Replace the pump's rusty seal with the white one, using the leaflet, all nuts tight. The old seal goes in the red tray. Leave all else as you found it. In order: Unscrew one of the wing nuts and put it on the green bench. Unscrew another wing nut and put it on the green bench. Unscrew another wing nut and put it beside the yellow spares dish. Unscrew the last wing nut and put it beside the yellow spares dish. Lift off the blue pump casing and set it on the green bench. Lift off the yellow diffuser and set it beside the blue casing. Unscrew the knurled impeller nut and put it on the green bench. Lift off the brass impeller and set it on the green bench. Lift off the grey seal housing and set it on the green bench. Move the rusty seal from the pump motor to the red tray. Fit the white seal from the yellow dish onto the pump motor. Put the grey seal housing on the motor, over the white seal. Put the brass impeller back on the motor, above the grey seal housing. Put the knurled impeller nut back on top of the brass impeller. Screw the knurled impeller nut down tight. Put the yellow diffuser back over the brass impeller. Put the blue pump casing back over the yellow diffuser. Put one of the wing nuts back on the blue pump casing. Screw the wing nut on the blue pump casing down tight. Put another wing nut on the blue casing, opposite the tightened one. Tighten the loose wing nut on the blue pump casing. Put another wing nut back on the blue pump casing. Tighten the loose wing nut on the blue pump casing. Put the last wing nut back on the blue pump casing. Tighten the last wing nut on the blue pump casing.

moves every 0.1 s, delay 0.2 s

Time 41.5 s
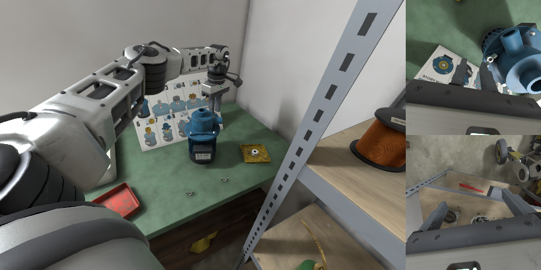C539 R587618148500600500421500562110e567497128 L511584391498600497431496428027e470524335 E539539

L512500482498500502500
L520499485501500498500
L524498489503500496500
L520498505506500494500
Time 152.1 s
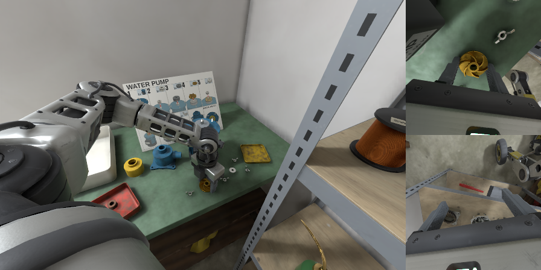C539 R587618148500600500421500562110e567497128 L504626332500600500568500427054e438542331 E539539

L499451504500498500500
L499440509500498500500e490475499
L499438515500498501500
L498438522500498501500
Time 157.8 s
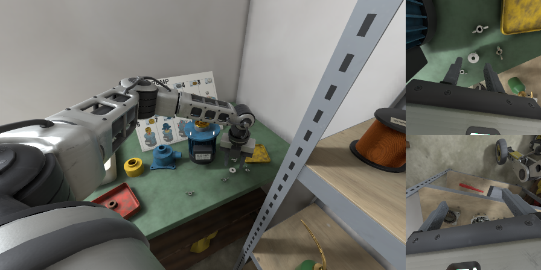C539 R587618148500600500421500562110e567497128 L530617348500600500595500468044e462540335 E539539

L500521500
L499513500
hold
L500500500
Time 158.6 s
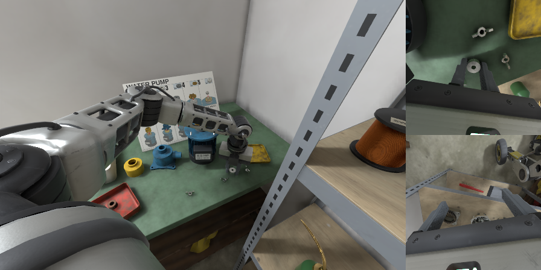C539 R587618148500600500421500562110e567497128 L529626348500600500595500468025e464545334 E539539

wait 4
L500495500
L500487500500499500500
L499470501500494500500
L497453503500488500500e488477504
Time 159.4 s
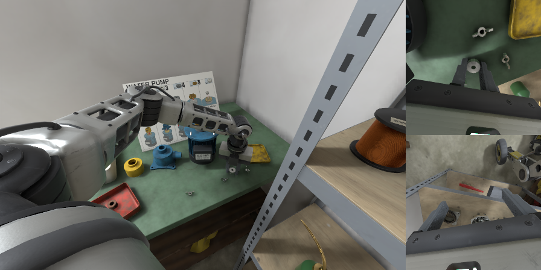C539 R587618148500600500421500562110e567497128 L529625348500600500595500468025e463545334 E539539

L494443506500484500500e487471504
L489441509500483500500
L484442513499483500500
L479445517499483501500
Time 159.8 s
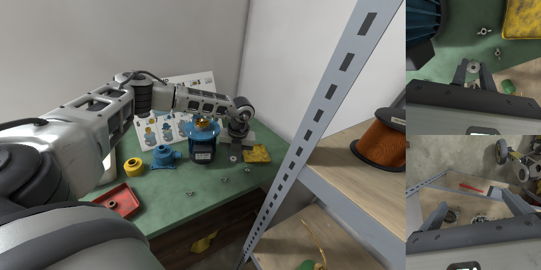C539 R587618148500600500421500562110e567496128 L528607349500600500599500483025e459536335 E539539

L473450523500483501500
L467456527500483500500
L461465531500483500500
L459475534500483501500
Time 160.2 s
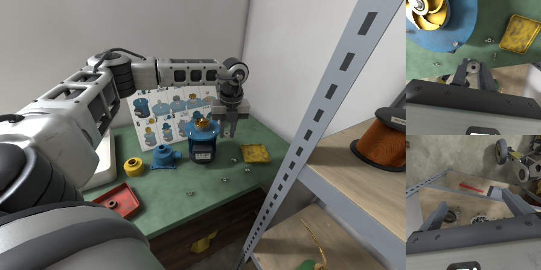C539 R587618148500600500421500562110e567496128 L519583356500600500600500509025e450526335 E539539

L466489529500486501500
L475500521500490500500
L487506511500495500500
L496507504
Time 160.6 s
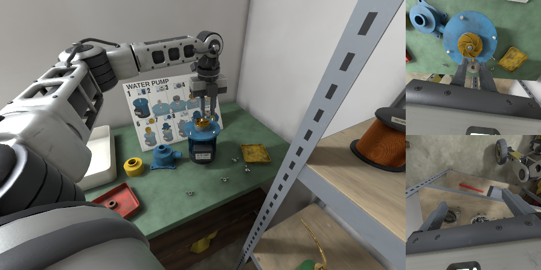C539 R587618148500600500421500562110e567496128 L503572369500600500594500533025e441523333 E539539

hold
hold
hold
L500504499
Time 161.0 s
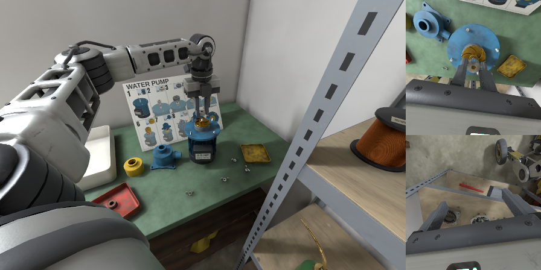C539 R587618148500600500421500562110e567496128 L499574372500600499593500537025e439524333 E539539

L500509499
L500511500
L500510500500504500500
L500506500500524500500
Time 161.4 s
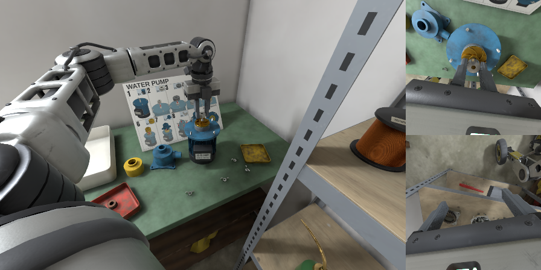C539 R587618148500600500421500562110e567496128 L499577372500600500593500537025e439525333 E539539

L500502500501545500500e500497500
L499502500500556500500
L499502500500559500500
L500502500500558500500
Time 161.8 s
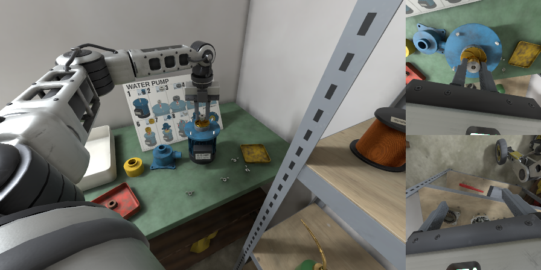C539 R587618148500600500421500562110e567496128 L500579372500600500600500493025e439525333 E539539

L500502500500558500500
L500502500500559500500
L500502500500559500500
L500502500500558500500
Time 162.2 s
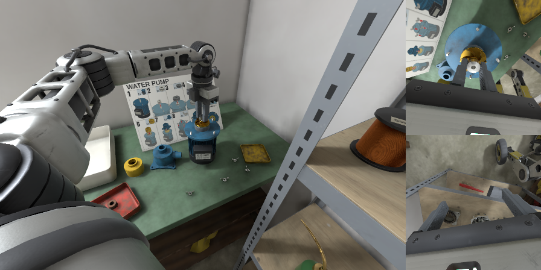C539 R587618148500600500421500562110e567497128 L499579372500600500558500419025e439526333 E539539

L500502500500558500500e500499500
L500501500500559500500
L500501500500559500500
L500500500500558500500
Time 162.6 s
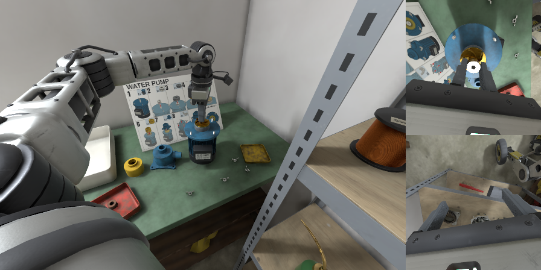C539 R587618148500600500421500562110e567497128 L499579372500600500475500403025e439526333 E539539

L500500500500558500500
L500499500500559500500e500499500
L500499500500558500500
L500498500500558500500
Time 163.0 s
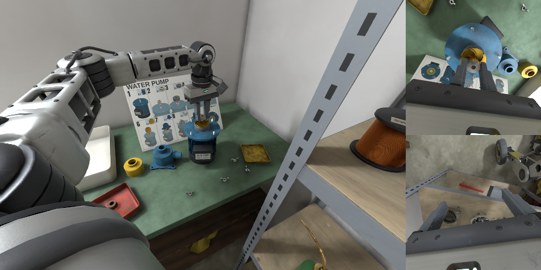C539 R587618148500600500421500562110e567497128 L499579372500600500410500457025e439527333 E539539

L500498500500559500500
L500497500500559500500
L500497500500554500500e501497500
L499497500500534500500
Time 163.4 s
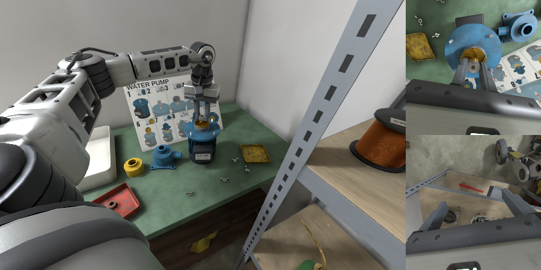C539 R587618148500600500421500562110e567497128 L500579372500600500409500541025e439527333 E539539

hold
L499497500500502500500
hold
hold
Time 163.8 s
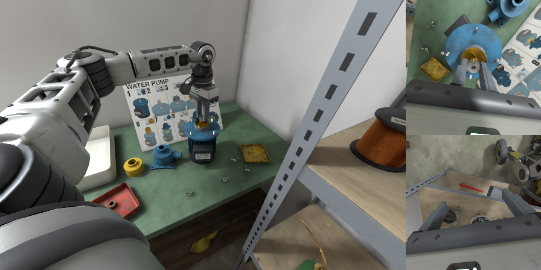C539 R587618148500600500421500562110e567496128 L500579372500600500433500574025e439526333 E539539

L499497500500499500511
hold
hold
hold
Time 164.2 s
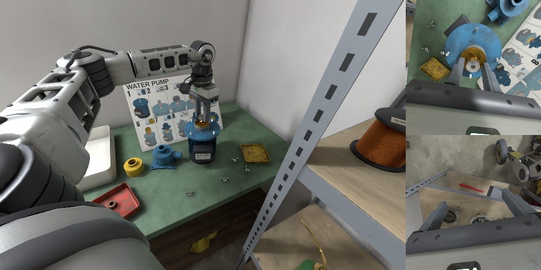C539 R587618148500600500421500562110e567497128 L499578372500600500433500575036e439526333 E539539

L500501500500496500500
L500500499500475500500
L500500500500453500500
L500501500500442500500
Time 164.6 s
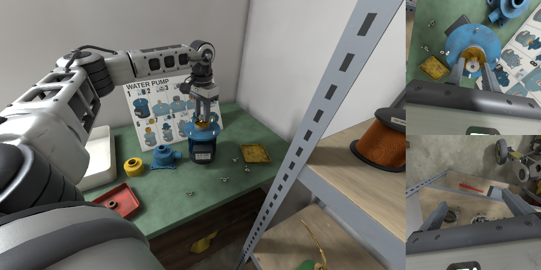C539 R587618148500600500421500562110e567497128 L499578372500600500428500570036e439526333 E539539

L500501500500440500500
L500500500500440500500e501496500
L500500500500440500500
L500500500500440500500
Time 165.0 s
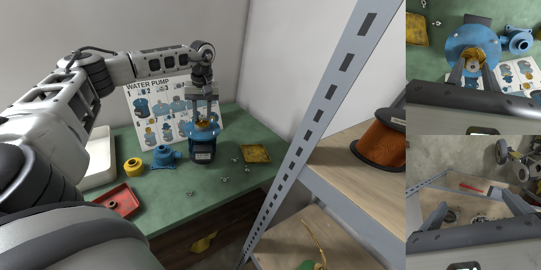C539 R587618148500600500421500562110e567497128 L499578372500600500400500492036e439527333 E539539

L500500500500440500500
L500500500500440500500
L500501500500440500500
L500501500500440500500
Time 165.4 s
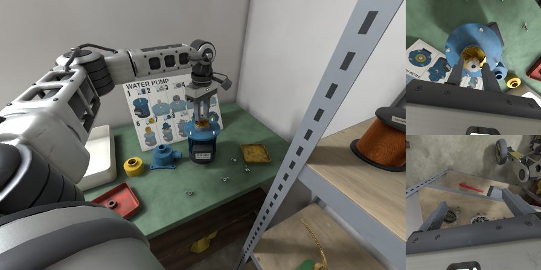C539 R587617148500600500421500562110e567496128 L499578372500600500444500417036e439525333 E539539

L500500500500440499500e499498500
L500499500500440499500
L500500500500440500500
L500501500500440501500
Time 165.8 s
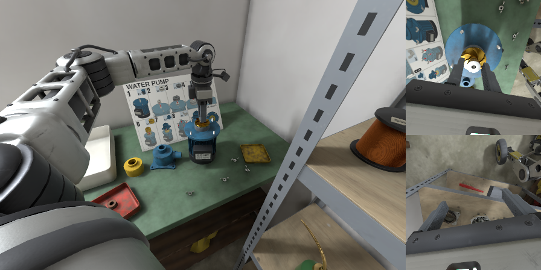C539 R587618148500600500421500562110e567497128 L499579372500600500530500405036e439526333 E539539

L500500500500440500500
L500500500500440500500e499496499
L499500500500440500500
L500500500500440500500
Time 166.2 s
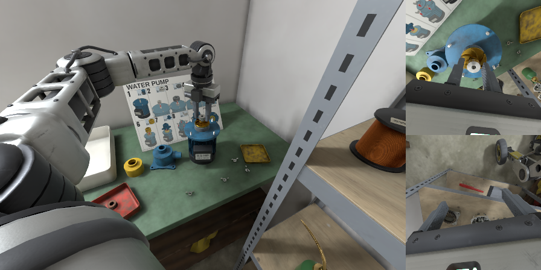C539 R587618148500600500421500562110e567497128 L499579372500600500593500464036e439526333 E539539

L500500500500440500500
L500500500500440500500
L500500500500440500500
L500501500500440500500
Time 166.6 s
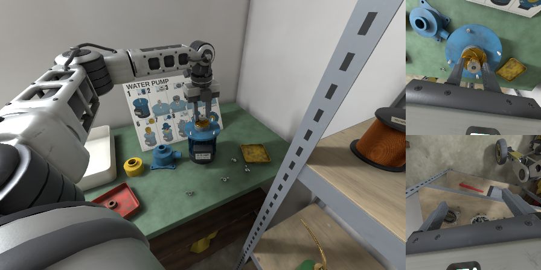C539 R587618148500600500421500562110e567496128 L499578372500600500586500550036e439525333 E539539

L500501500500440500500e500498500
L500500500499440500500
L500500500499444500464
L500501500500465500500
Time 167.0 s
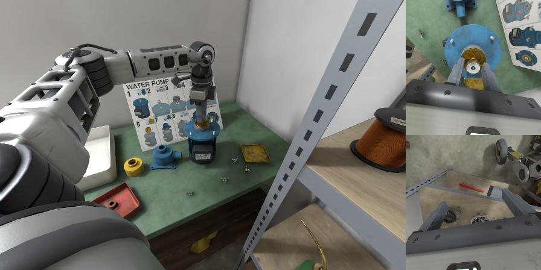C539 R587618148500600500421500562110e567497128 L499579372500600500515500599036e439526333 E539539

hold
L500500501500498500500
L500500501500504500500
L500500501500525500500
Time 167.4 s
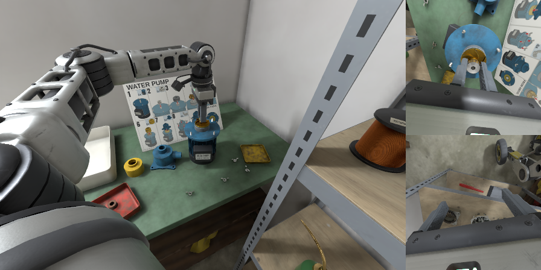C539 R587618148500600500421500562110e567497128 L499579372500600500473500596025e439526333 E539539

L500500501500548500500
L500500500500558500500e499498499
L500500500500560500500
L500500500500560500500
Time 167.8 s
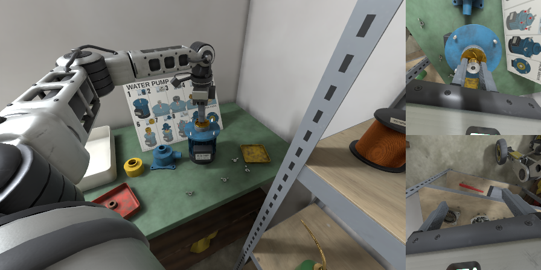C539 R587618148500600500421500562110e567497128 L499579372500600500519500598025e439526333 E539539

L500500500500560500500
L500500500500560500500
L499500499500560500500
L499500499500560500500e498498499
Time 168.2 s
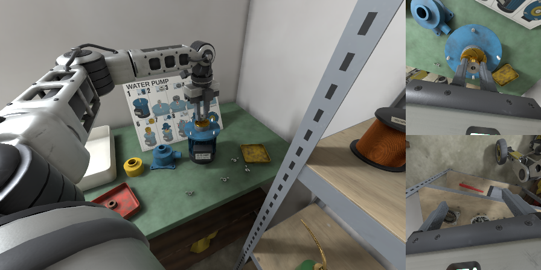C539 R587618148500600500421500562110e567496128 L499579372500600500589500546025e439525333 E539539

L499500499500560500500
L499500499500560500500
L499500499500560500500
L498500499500560500500
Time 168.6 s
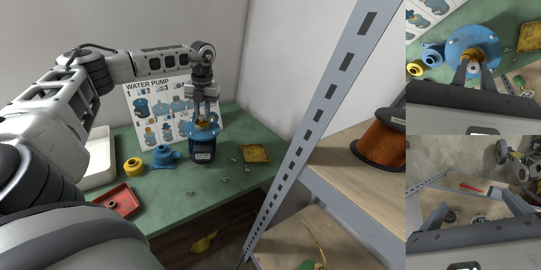C539 R587618148500600500421500562110e567496128 L499579372500600500592500460025e439525333 E539539

L498500499500560500500
L498500500500560500500e498498499
L498500500499560500500
L498500500500560500500
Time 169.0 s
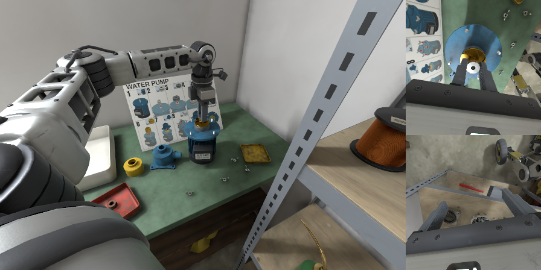C539 R587618148500600500421500562110e567496128 L500579372500600500526500403025e439526333 E539539

L498500500500560500500
L498500501500560500500
L498500501500560500500
L498500501500560500500e500498500
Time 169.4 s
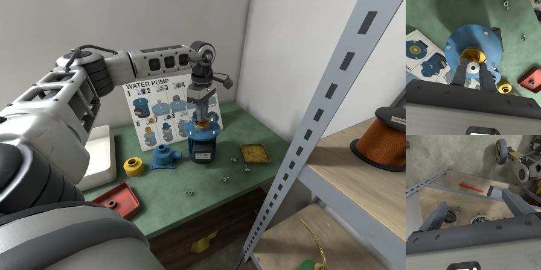C539 R587618148500600500421500562110e567496128 L500579372500600500440500420025e439526333 E539539

L498500501500560500500
L498500501501560500500
L498500501501560500500
L499500501500559500500
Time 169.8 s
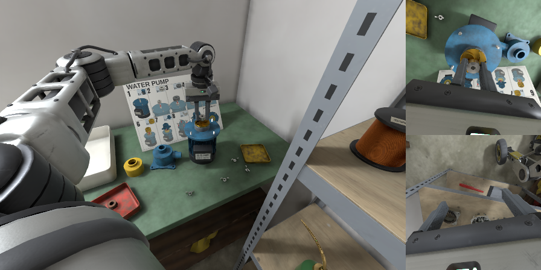C539 R587618148500600500421500562110e567496128 L499579372500600500400500497025e439526333 E539539

L499500501500555500500
L499500501500535500500
L499500501500513500500
hold
